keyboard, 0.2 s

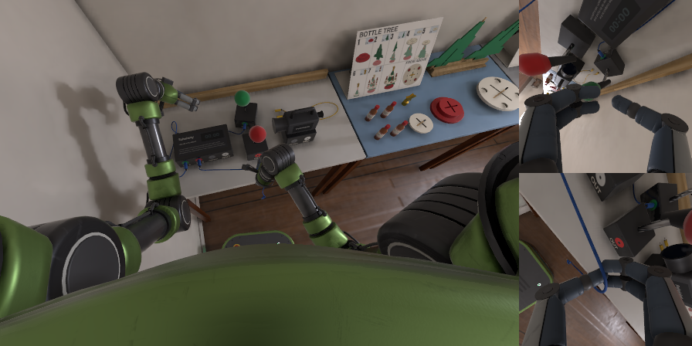R 5 771 325, -14 83 55, 26 -50 83, 0, tips 0 -6 128, 12 3 130, -12 3 130. L -237 618 521, 57 77 30, -68 23 69, 14, tips 0 17 129, 12 -15 131, -12 -14 131. Base. Camera 894, 0 93 37, 100 0 0

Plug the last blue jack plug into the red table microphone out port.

R> d29 r7 w5 i2 q2 l1
